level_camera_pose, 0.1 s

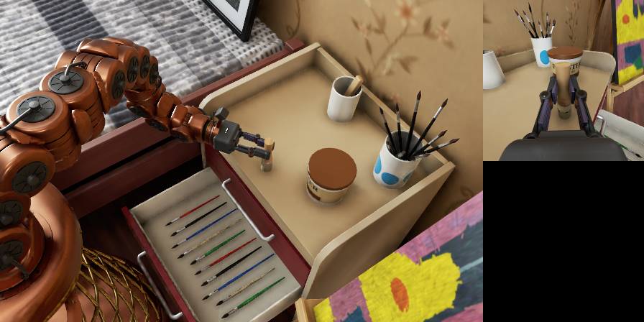R 75 955 687, 93 0 -36, -36 -1 -93, 19. Camera 1369, 1 83 56, 100 -1 0
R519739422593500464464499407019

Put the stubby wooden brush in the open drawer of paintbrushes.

R518737421593500464464499407000
